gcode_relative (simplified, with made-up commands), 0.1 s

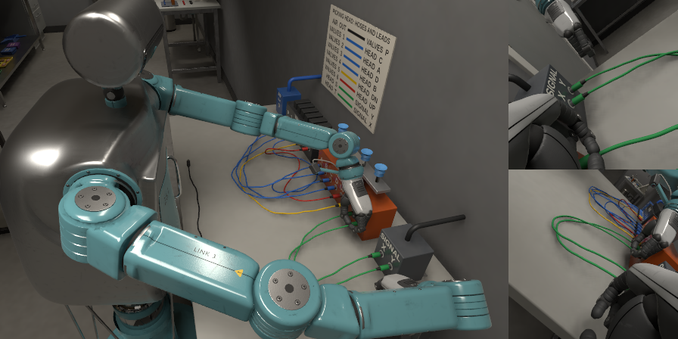R 592 -282 37, 0 -1 -100, -9 100 -1, 7, tips 18 31 106, 18 64 108, 6 43 74. L 599 -31 36, -5 -2 -100, -34 94 0, 0, tips 18 -38 105, 20 -52 108, 6 -45 63. Base. Camera 262 -648 716, 10 79 -60, 99 -12 0

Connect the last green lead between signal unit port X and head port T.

T1 G91 G1 X0.0 Y0.0 Z0.0 A0.0 B0.0 C0.0 S7.6
T2 G91 G1 X0.0 Y0.0 Z0.0 A0.0 B0.0 C0.0 S0.1
